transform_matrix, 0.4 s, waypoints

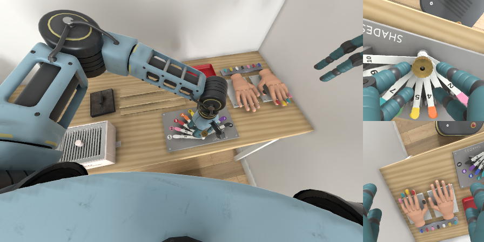R 385 -352 1163, 0 0 -100, 0 100 0, 112, tips 19 -66 131, 19 66 131, -19 66 131, -19 -66 131. L 338 -52 884, 0 0 -100, -55 83 0, 31, tips 19 23 131, 19 -24 132, -19 -21 131, -19 21 131. Base. Head 6 63. Camera 116 5 1378, 45 5 -89, 11 -99 0
right matrix: -1.000 0.000 -0.002 0.385 0.000 1.000 0.002 -0.352 0.002 0.002 -1.000 1.163; gripper: 0.112; thumb: 0.019 -0.066 0.131; index: 0.019 0.066 0.131; middle: -0.019 0.066 0.131; ring: -0.019 -0.066 0.131
left matrix: -0.832 -0.555 -0.003 0.338 -0.555 0.832 0.002 -0.052 0.002 0.004 -1.000 0.884; gripper: 0.031; thumb: 0.019 0.023 0.131; index: 0.019 -0.024 0.132; middle: -0.019 -0.021 0.131; ring: -0.019 0.021 0.131
base: 0.000 0.000 0.000
head: 0.107 1.098

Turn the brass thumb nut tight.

left matrix: 0.091 -0.996 -0.004 0.320 -0.996 -0.091 -0.001 -0.045 0.001 0.004 -1.000 0.884; gripper: 0.030; index: 0.019 -0.022 0.131
